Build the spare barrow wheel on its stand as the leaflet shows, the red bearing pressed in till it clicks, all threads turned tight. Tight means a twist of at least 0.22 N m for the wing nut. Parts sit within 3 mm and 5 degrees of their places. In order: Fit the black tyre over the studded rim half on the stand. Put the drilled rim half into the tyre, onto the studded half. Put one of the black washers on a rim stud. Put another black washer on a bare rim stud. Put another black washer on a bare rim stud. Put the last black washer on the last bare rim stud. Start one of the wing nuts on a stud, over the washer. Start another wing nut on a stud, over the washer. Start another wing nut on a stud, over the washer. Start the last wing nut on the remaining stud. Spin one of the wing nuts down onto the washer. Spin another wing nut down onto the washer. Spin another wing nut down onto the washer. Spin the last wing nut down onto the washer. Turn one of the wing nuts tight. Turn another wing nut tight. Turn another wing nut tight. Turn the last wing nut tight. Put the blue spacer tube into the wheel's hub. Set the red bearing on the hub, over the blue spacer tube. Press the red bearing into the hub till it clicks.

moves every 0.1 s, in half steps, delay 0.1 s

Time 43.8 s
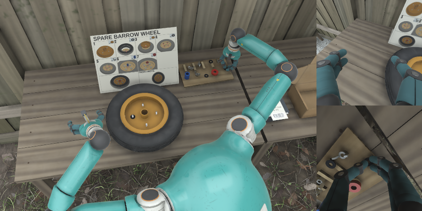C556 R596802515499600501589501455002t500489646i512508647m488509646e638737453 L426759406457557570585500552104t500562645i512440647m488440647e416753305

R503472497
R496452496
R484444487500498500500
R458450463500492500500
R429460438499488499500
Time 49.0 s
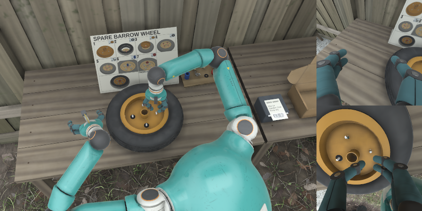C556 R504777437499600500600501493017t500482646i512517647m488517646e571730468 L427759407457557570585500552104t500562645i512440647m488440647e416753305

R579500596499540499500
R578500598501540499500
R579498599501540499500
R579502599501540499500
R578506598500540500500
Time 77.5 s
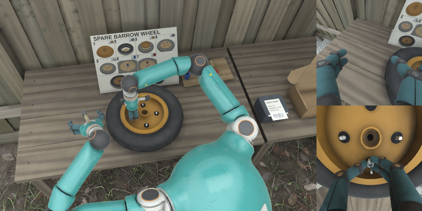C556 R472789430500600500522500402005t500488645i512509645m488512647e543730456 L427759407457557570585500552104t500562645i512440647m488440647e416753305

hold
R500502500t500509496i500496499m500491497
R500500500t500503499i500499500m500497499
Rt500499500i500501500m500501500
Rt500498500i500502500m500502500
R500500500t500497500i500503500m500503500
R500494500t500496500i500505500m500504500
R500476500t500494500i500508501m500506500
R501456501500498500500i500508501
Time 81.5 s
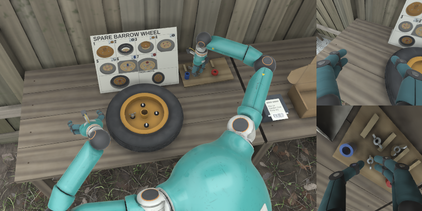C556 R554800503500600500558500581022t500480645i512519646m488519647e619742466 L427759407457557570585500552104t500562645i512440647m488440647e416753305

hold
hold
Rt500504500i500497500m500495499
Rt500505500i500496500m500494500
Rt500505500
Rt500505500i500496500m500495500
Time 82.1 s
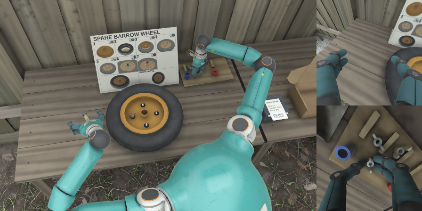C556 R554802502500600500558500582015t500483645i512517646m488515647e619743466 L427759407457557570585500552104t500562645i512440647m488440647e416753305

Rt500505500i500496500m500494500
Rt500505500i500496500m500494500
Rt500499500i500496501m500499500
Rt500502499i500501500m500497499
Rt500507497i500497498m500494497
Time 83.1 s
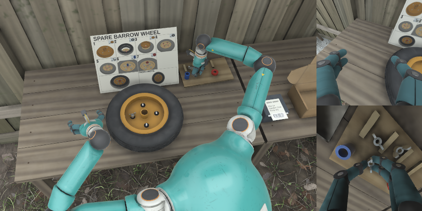C556 R554799502500600500558500582006t500489645i512513646m488511647e619742466 L427759407457557570585500552104t500562645i512440647m488440647e416753305

R475434466500484500500
R450438436500470500500
R431450414500460500500
R422454402500456500500
R421456398499454499500
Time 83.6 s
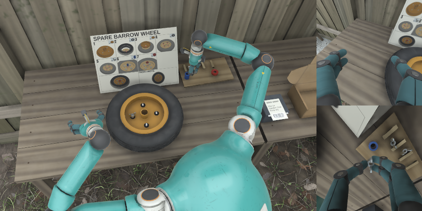C556 R542783487500600500536500593006t500489645i512512646m488511647e612737468 L427759407457557570585500552104t500562645i512440647m488440647e416753305

R419466397499452499500e431484516
R418478395500452500500
R417488394499452501500
R417496394497452500500
R417500394497452500500e395490500
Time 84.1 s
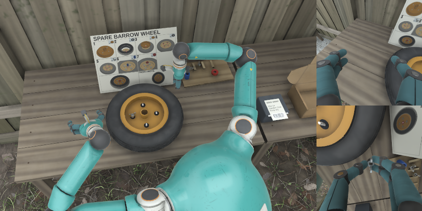C556 R520777458500600500492500600006t500489645i512512646m488511647e589735471 L427759407457557570585500552104t500562645i512440647m488440647e416753306

R417502394499452501500
R418502395500452500500
R418502395500452500500
R424502401499454501500
R432502412499460501500e409494463
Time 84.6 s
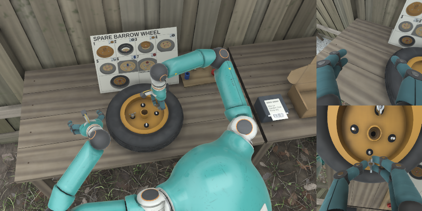C556 R498777430501600500449500586006t500489645i512512646m488511647e558734466 L427759407457557570585500552104t500562645i512440647m488440647e416753306

R453508439499472501500
R473514465499484501500
R489516486
R497512497
hold
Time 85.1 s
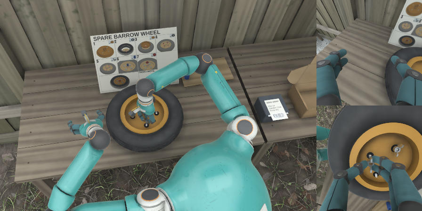C556 R489780418500600500434501575006t500489645i512512646m488511647e548734462 L427759407457557570585500552104t500562645i512440647m488440647e416753306

R501500501501500501500
hold
R500500500
R500502500
R500514500
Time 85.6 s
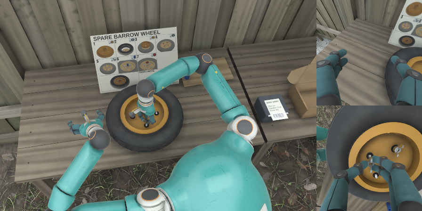C556 R489780418500600500434500575006t500489645i512512646m488511647e549734462 L427759407457557570585500552104t500562645i512440647m488440647e416753305

R501526501
R501526501
R501520501
R500516500
R500516500
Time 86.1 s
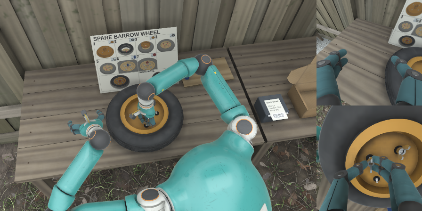C556 R489786418500600500434500575006t500489645i512512646m488511647e549737463 L427759407457557570585500552104t500562645i512440647m488440647e416753305

R501518499
R500518500500508500500
R499510499500548500500
R497504500499590499500t500512495i500490496m500491497
R497504500499610499500e501482496
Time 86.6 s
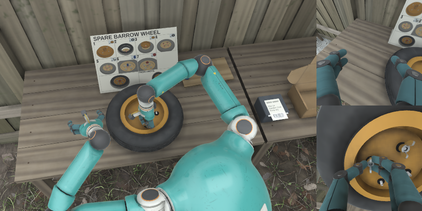C556 R489789418500600500462500593005t500488645i512512646m488510646e548738463 L427759407457557570585500552104t500562645i512440647m488440647e416753305

R497504500500614500500
R497504503500614500500
R497504503499616499500e504480496
R497504503499616499500
R497504503500614500500
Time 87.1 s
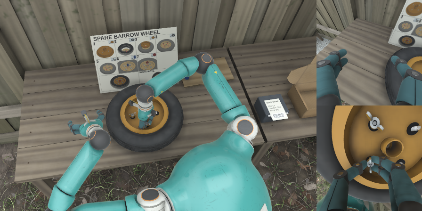C556 R489789418500600500562500578005t500488645i512511645m488510646e549732461 L427759406457557570585500552104t500562645i512440647m488440647e416753305

R499504504500614500500
R499504504500616500500e504476493
R500504506500616500500
R500504506500616500500
R500504506500616500500e507476493
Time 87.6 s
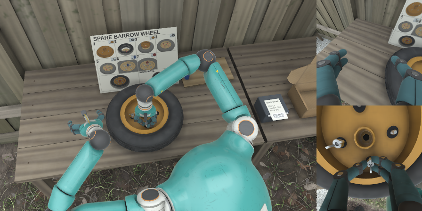C556 R488789418500600500599500484005t500488645i512511645m488510647e550727460 L427759406457557570585500552104t500562645i512440647m488440647e416753305

R501504507500616500500
R503502506500614500500
R503502506500606500500
R501504504500568500500
R500504503500526500500
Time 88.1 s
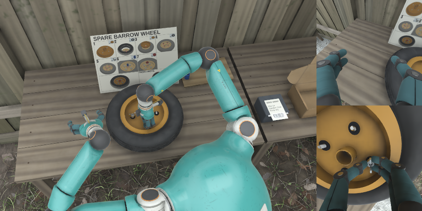C556 R489789419500600500547500412005t500488645i512511646m488511647e552721458 L427759406457557570585500552104t500562645i512440647m488440647e416753305

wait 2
R501502501t500506498i500495498m500495498
R500502500t500499500i500499500m500499500
Rt500499500i500502500m500502500
R499500501t500497500i500503500m500503500
Rt500497500i500504500m500504500
R500494500t500494500i500507500m500508500
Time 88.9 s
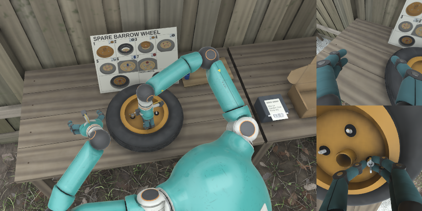C556 R489789419500600500545500411010t500486646i512514646m488513647e552721458 L427759407457557570585500552104t500562645i512440647m488440647e416753305

R501476499i500507501m500508500
R503456500m500508500e507476490
R510446513500502500500i500501501m500502500e524472496
R525448531500506500500t500499500i500499500
R550468561499510499500m500498500
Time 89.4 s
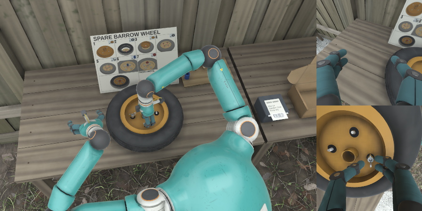C556 R490780421500600500544500410023t500480646i512520647m488521647e557716458 L427759406457557570585500552104t500562645i512440647m488440647e416753305

R571488585499512499500
R579498599500514500500
R579500602500514500500
R576500602500514500500e599514517
R575500603501514499500
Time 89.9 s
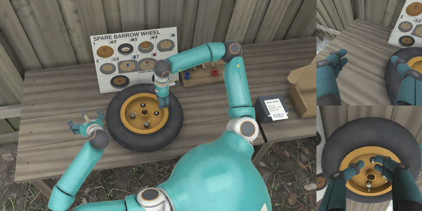C556 R509777445500600499533499406022t500480646i512519646m488519647e584720466 L427759407457557570585500552104t500562645i512440647m488440647e416753305

R571500605501514499500
R568504607501516499500
R567510609501516499500
R564516609501514499500
R561526609500514500500e542518497
